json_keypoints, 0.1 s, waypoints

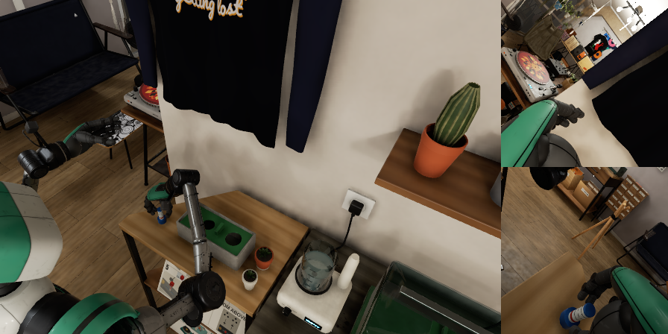R 522 17 46, -1 0 -100, -13 99 0, 35, tips 15 23 124, 23 73 125, 6 73 125, -10 41 66, -21 39 59. L 533 142 341, 60 -80 1, -79 -60 9, 96, tips 15 12 123, 21 -106 124, 4 -106 125, -13 -107 122, -28 -104 102. Base. Camera -16 -542 989, 65 29 -70, 44 -90 4
{"right": {"points": [523.2, 17.1, 166.0, 525.7, -9.7, 45.9, 518.3, 44.5, 46.1], "thumb": [15.3, 23.3, 123.8], "index": [23.3, 73.2, 125.1], "middle": [6.1, 73.0, 124.9], "ring": [-9.7, 40.6, 65.6], "little": [-20.9, 38.9, 59.1]}, "left": {"points": [460.7, 238.2, 340.2, 487.0, 107.6, 345.9, 579.2, 177.3, 336.0], "thumb": [15.1, 12.0, 123.1], "index": [21.1, -105.6, 124.2], "middle": [4.0, -106.2, 125.3], "ring": [-12.6, -106.9, 121.5], "little": [-28.1, -104.4, 102.2]}, "base": [0.0, 0.0, 0.000]}

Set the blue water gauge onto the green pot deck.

{"right": {"points": [523.2, 18.1, 139.4, 526.1, -10.9, 19.5, 518.6, 46.0, 19.3], "thumb": [15.1, 20.3, 124.8], "index": [23.4, 73.3, 125.2], "middle": [6.1, 73.0, 125.0], "ring": [-9.8, 39.8, 65.7], "little": [-21.0, 39.0, 59.9]}, "left": {"points": [460.2, 238.0, 340.8, 486.5, 107.5, 346.6, 578.7, 177.2, 336.7]}, "base": [0.9, 0.2, 0.000]}
